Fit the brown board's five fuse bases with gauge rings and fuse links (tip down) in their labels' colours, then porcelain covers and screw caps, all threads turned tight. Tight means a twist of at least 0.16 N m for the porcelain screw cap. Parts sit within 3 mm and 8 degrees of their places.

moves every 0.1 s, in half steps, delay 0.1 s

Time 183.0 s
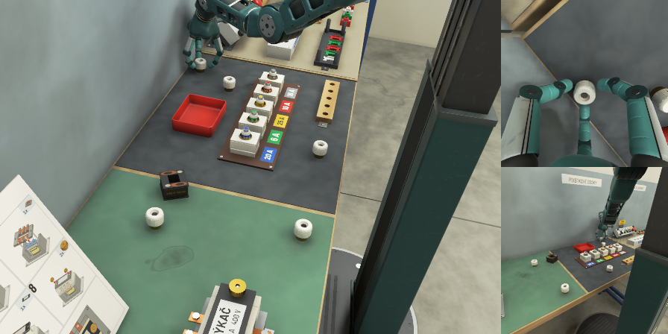C539 R476678599494600501527503404039t500473652i524514652m476514652e528615531

Rt500504499i494497498m506496498
Rt500507497i491495496m510494496
Rt500511496i487493495m513492494
hold
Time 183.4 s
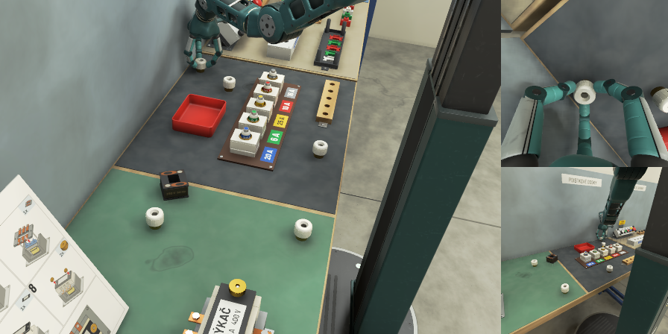C539 R476678599494600501527503404031t500477652i521512651m480512652e528615531

R500500500
R502492499
R503480498
R520466491499504498500
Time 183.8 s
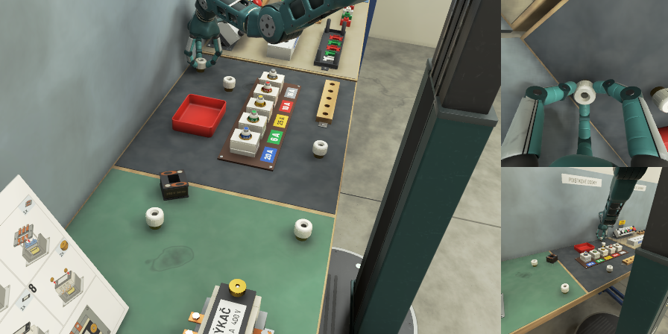C539 R476677599494600501527503404030t500477652i520512651m480512651e528615531

R549456479499512498500
R571454468499516498500i488493495m512493495
R584456464498518497500
R589458460498518497500
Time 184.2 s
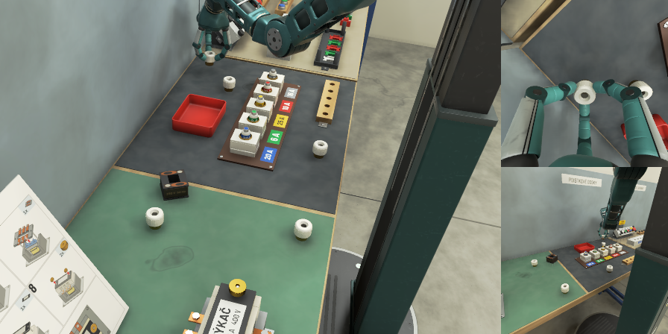C539 R488668594495600501519502402030t500477652i520512651m480512651e536625524

R589462460497518495500
R589466460497520495500
R591466459499520496500
R592470461499520496500
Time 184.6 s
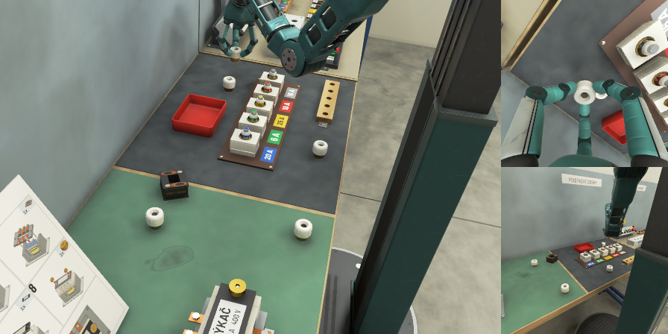C539 R507659585497600501504501400030t500477652i520512652m480512652e545632517

R589472460497520495500
R580480464497518495500
R567492471498514497500
R548504482498510497500
